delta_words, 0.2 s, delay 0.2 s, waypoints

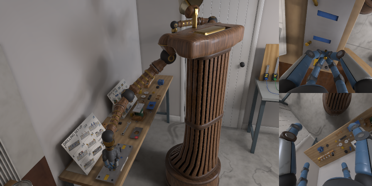R 328 664 2197, 1 100 0, -99 1 16, 195, tips 0 -110 179, 109 0 179, 0 109 179, -109 0 179. L -284 1125 1067, -2 100 5, 76 -1 65, 6, tips 0 12 179, 13 0 178, 0 -13 179, -12 0 178. Base. Camera 1195, -4 46 89, 100 8 0

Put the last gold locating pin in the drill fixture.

R right 0 ccw 1 L down 3 away 1 tipaway 0 close 6t500486491i481501488m501521487r519500488
